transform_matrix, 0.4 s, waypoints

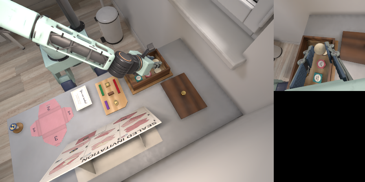R 361 402 132, -27 61 -74, 92 39 -2, 36. Base. Camera 718 195 748, -39 10 -92, 44 89 -9
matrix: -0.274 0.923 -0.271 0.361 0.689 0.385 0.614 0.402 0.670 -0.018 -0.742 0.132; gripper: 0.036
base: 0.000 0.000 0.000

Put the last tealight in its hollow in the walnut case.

matrix: -0.469 0.765 -0.441 0.327 0.562 0.644 0.519 0.414 0.681 -0.005 -0.732 0.112; gripper: 0.032
